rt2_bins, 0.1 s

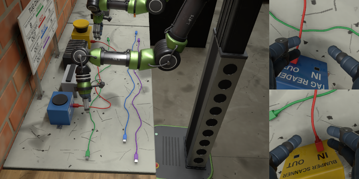R 575 -298 84, -1 10 -99, 11 99 10, 41, tips 0 -29 145, 12 29 146, -12 29 147. L 516 312 86, 1 -11 -99, -25 96 -11, 44, tips 0 31 145, 12 -30 147, -12 -30 147. Base. Camera 266 1129 925, 4 -75 -66, -100 -8 4

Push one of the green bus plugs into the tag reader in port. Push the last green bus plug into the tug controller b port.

0 123 124 128 127 129 112 168 128 128 128 128 128 128 128 128 128 125 141 127 130 128 149 165 128 128 128 128 128 128 128 128 128 128 128 128
